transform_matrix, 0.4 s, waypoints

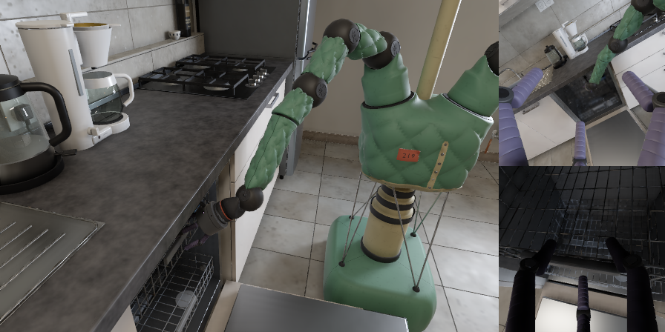R 573 -682 605, 26 -79 -55, -84 -47 28, 70. L 511 41 1129, -17 -98 -7, -99 17 0, 102. Camera 1182 -315 1235, -84 -22 -50, -26 97 1
right matrix: 0.485 -0.835 0.259 0.573 -0.390 -0.472 -0.791 -0.682 0.783 0.282 -0.554 0.605; gripper: 0.070
left matrix: -0.016 -0.985 -0.169 0.511 -0.069 0.170 -0.983 0.041 0.997 -0.004 -0.071 1.129; gripper: 0.102

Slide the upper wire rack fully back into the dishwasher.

right matrix: 0.470 -0.843 0.262 0.550 -0.360 -0.454 -0.815 -0.603 0.806 0.289 -0.517 0.631; gripper: 0.074
left matrix: -0.017 -0.985 -0.169 0.511 -0.068 0.170 -0.983 0.041 0.998 -0.005 -0.070 1.129
